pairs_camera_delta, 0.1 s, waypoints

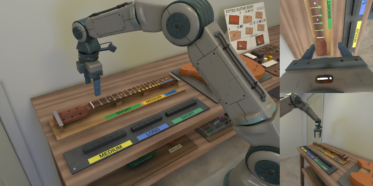R -180 -25 853, -3 80 60, 54 52 -66, 80. Base. Camera 650, 3 -81 -59

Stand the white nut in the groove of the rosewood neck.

position x=+5 y=-3 z=-9 rotation rx=+0.0 ry=+0.1 rz=+0.0 | base forward=+1 left=+0 turn_left=+0.0
